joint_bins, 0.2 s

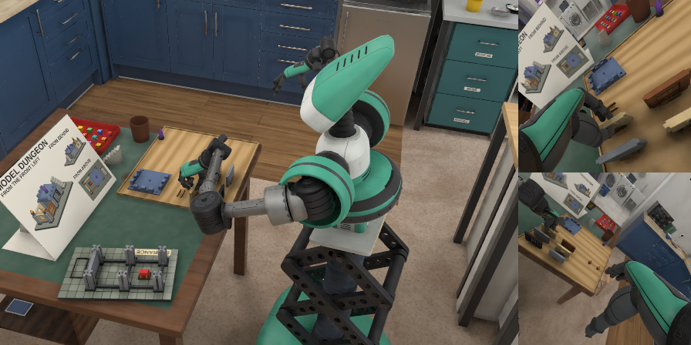R joints 15 55 43 139 81 -113 18, 336 -341 316, 1 0 -100, 98 20 1, 96, tips 15 -12 123, 21 106 124, 4 106 125, -13 107 122, -28 104 102. L joints 77 21 -85 93 33 -84 84, 556 5 58, 0 1 -100, -98 -19 0, 12, tips 15 -31 124, 24 -54 126, 6 -61 126, -10 -40 66, -22 -39 60. Torso joints 220. Base. Camera -204 1206 1255, 30 -72 -62, -91 -42 4

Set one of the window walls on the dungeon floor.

128 128 128 128 128 128 128 255 128 128 128 128 128 128 128 128 128 128 128 128 128 128 128 128 128 128 128 128 128 128 0 128 119 126 127 129 126 128 133 126 128 128 126 128 128 127 128 128 128 128
